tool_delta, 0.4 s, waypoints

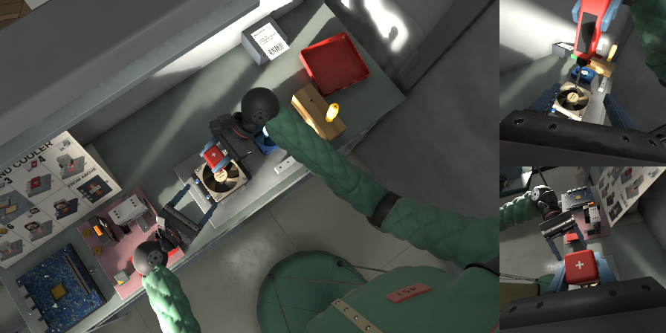R -94 1045 259, -59 68 -44, -60 0 80, 42. L -132 1149 178, 55 30 78, 82 -1 -57, 81. Base. Camera 2135, 0 97 23, 100 0 0

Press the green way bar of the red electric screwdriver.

R507487516479501519490 L458530470528492492500 B500500500
